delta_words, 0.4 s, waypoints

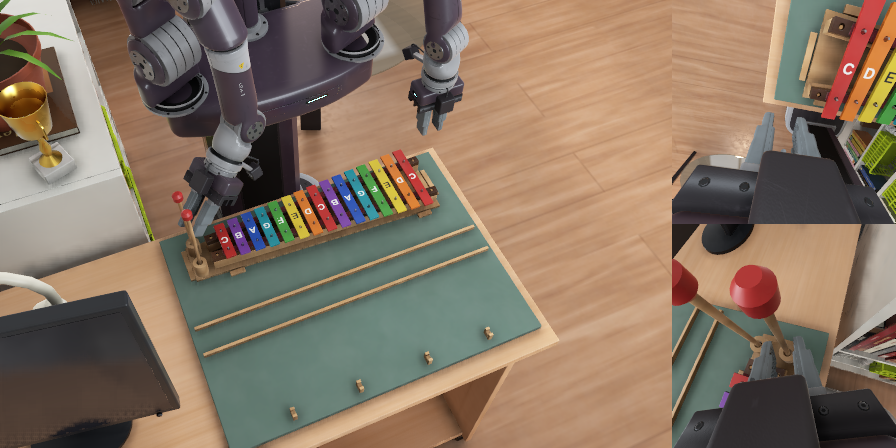R -258 1088 730, -46 71 -53, -75 1 66, 24. L 207 1073 975, -1 100 0, -92 0 -40, 25. Base. Camera 1189, 1 83 56, 100 -1 0

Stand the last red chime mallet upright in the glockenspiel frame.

R right 25 up 40 away 30 tipaway 0 open 26 L right 0 tipaway 0 B501501500
